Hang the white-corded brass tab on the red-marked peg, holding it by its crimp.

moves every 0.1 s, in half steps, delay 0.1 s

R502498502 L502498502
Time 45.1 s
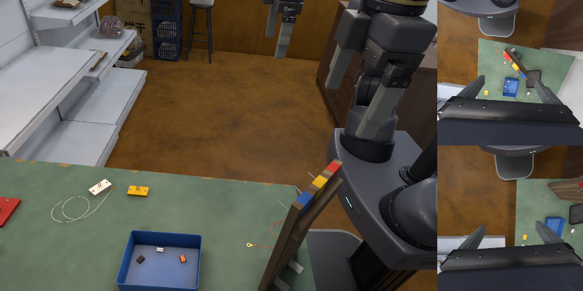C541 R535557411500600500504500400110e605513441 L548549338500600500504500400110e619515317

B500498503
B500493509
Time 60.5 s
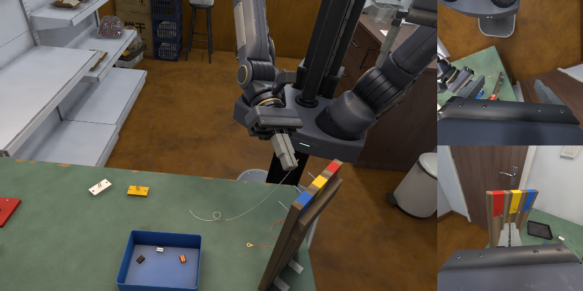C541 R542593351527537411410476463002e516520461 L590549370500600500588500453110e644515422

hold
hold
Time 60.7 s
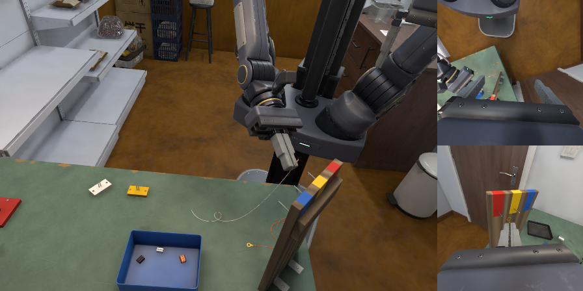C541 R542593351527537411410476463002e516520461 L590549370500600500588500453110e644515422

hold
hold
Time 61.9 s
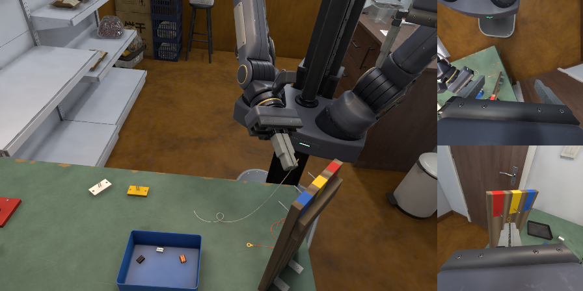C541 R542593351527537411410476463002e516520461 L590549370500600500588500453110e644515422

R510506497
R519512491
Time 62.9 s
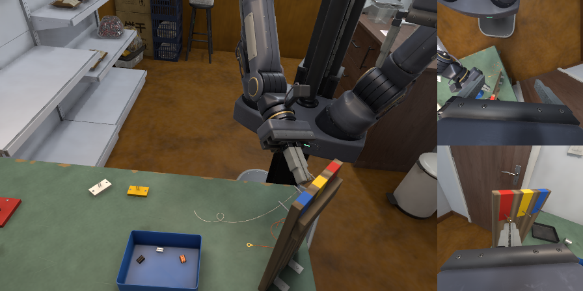C541 R549598346527537411410476463002e522522454 L590549370500600500588500453110e644515422

hold
R504500499
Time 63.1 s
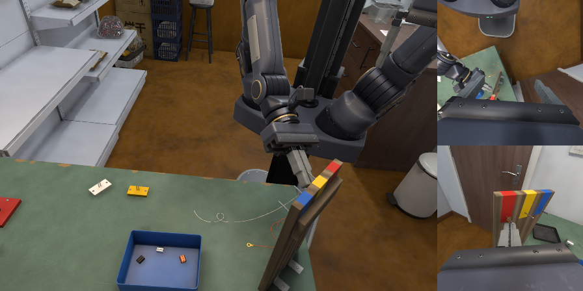C541 R551598345527537411410476463002e523522452 L590549370500600500588500453110e644515422

hold
hold
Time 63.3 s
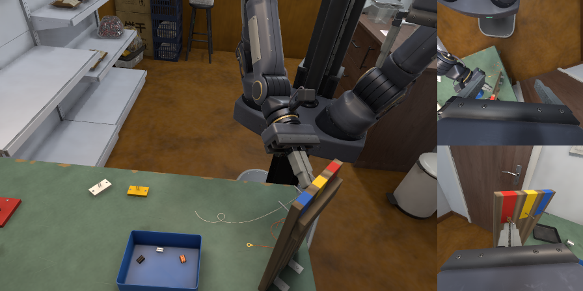C541 R551598344527537411410476463002e524522452 L590549370500600500588500453110e644515422

hold
hold
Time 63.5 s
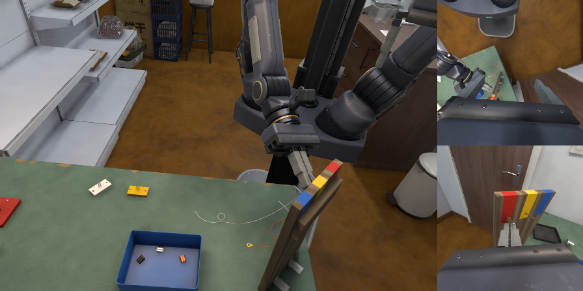C541 R551598344527537411410476463002e524522452 L590549370500600500588500453110e644515422

hold
R499498504
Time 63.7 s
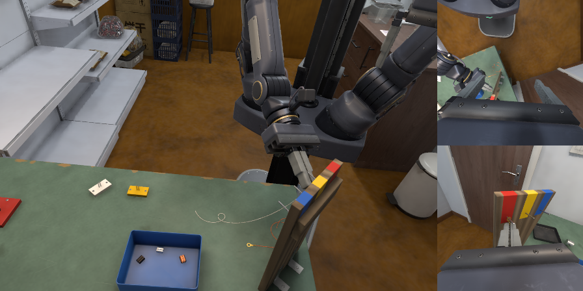C541 R551598344527537411410476463002e524522452 L590549370500600500588500453110e644515422

hold
hold
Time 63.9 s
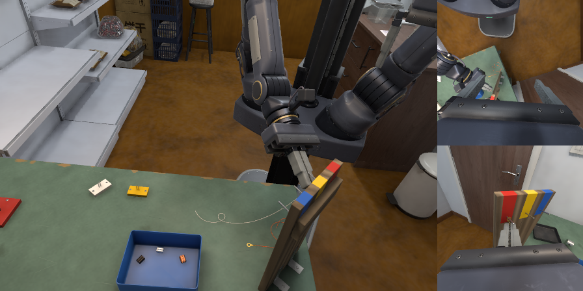C541 R551598345527537411410476463002e524522452 L590549370500600500588500453110e644515422

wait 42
R500498502500502498511
hold
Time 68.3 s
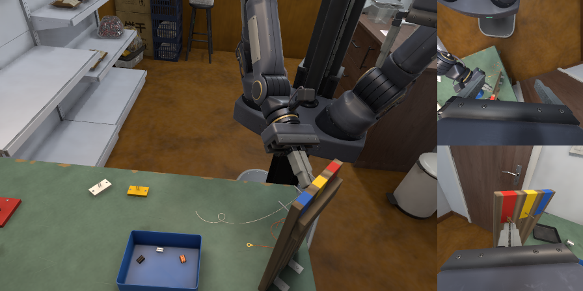C541 R551598345527537411410476463002e524522452 L590549370500600500588500453110e644515422

R500498502500500500500
hold
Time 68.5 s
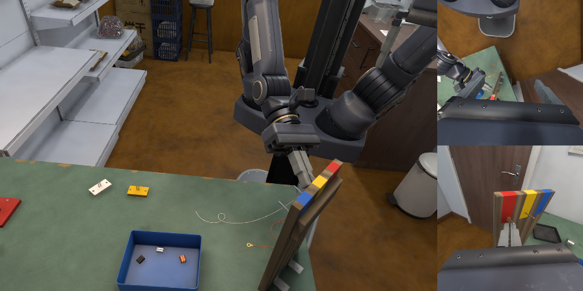C541 R551598345526536411410476464006e524522452 L590549370500600500588500453110e644515422

hold
hold
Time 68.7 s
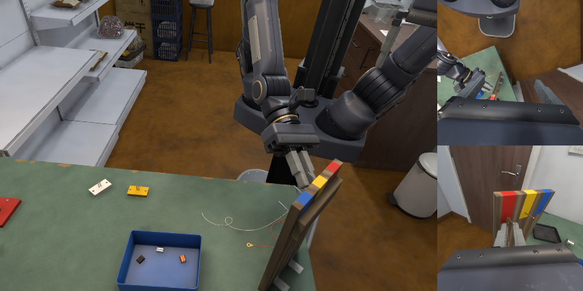C541 R551598344526537411410476464013e524522452 L590549370500600500588500453110e644515422

R497496510500500500510
R492488527
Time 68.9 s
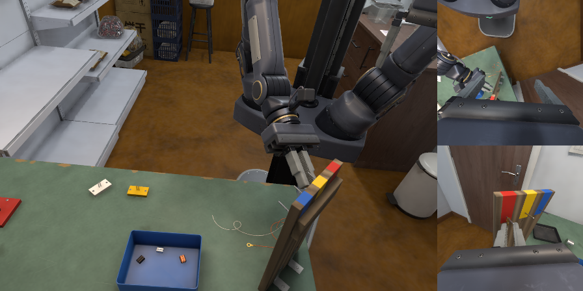C541 R551598345526537411410476464020e524522452 L590549370500600500588500453110e644515422

R486482544498500500503
R482476561
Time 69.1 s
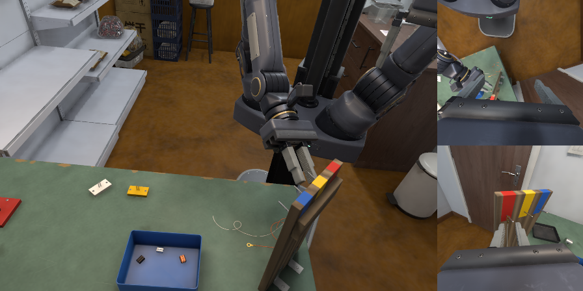C541 R550597348526537411410476464026e523521454 L590549370500600500588500453110e644515422

R483474563
R483478555
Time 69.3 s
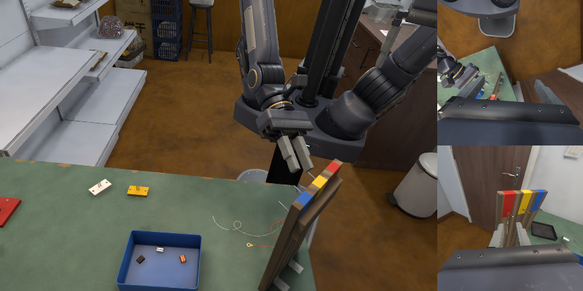C541 R548594354526536410410476464026e522519460 L590549370500600500588500453110e644515422

R491486536
R496494517
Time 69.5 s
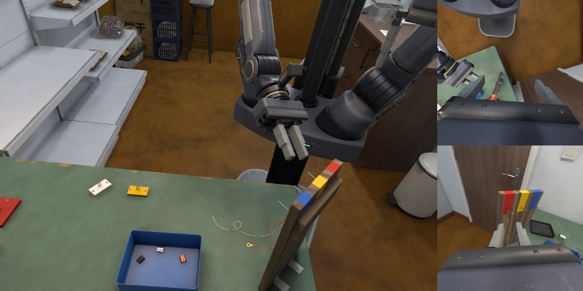C541 R547592359526536410410476464026e520517466 L590549370500600500588500453110e644515422

hold
R500500502
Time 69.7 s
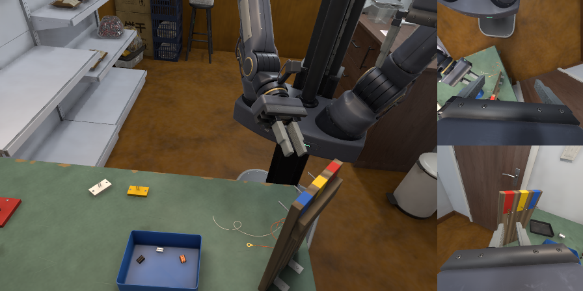C541 R546592360526536410410476464026e519516468 L590549370500600500588500453110e644515422

hold
hold
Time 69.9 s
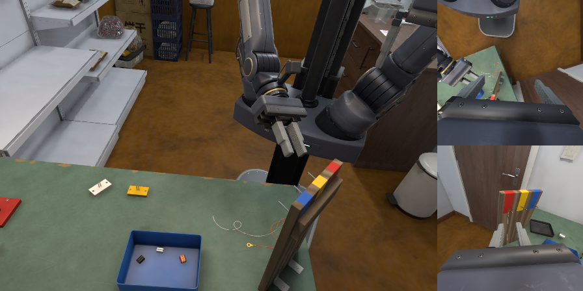C541 R546592360526536411410476464026e519516468 L590549370500600500588500453110e644515422

hold
hold
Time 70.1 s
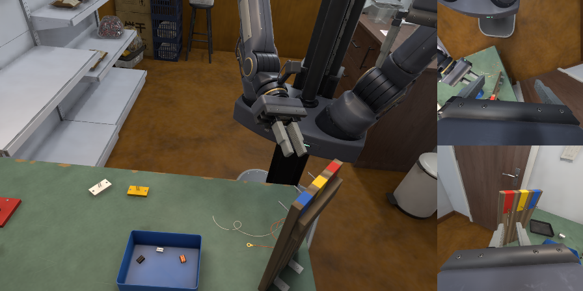C541 R546592360526536411410476464026e519516468 L590549370500600500588500453110e644515422

hold
hold
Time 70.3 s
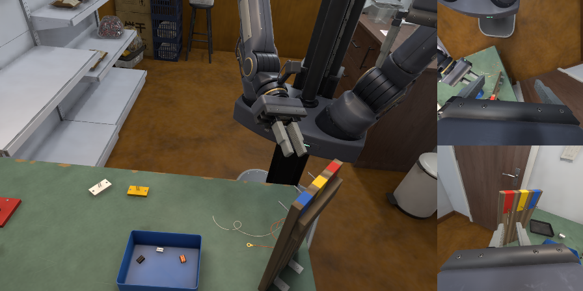C541 R546592360526536411410476464026e519516468 L590549370500600500588500453110e644515422

hold
hold
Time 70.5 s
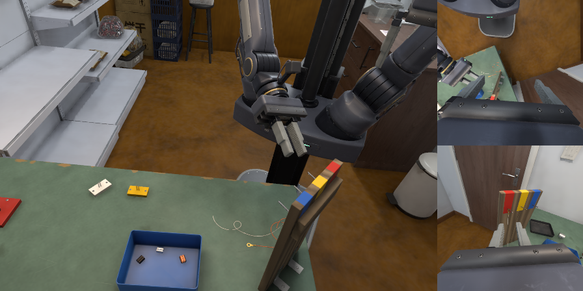C541 R546592360526536411410476464026e519516468 L590549370500600500588500453110e644515422

done
